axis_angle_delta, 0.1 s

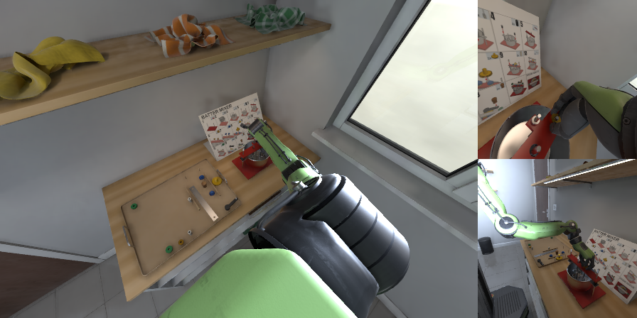R 499 -561 159, 6 -2 -100, 18 -98 3, 14, tips 15 32 124, 24 61 126, 6 61 125, -10 43 55. Base. Head -41 53. Camera 106 -49 825, 46 -40 -79, -65 -76 0

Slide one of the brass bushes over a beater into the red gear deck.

position: -0.1 0.0 -0.3; rotation: 0.54 0.81 -0.21 0.3; gripper: 0.0; thumb: 0.3 1.5 -0.4; index: -0.2 -1.1 -0.3; middle: 0.0 -0.6 -0.2; ring: 0.0 0.0 0.0
base: 0.0 0.0 0.0
head: 0.1 0.0
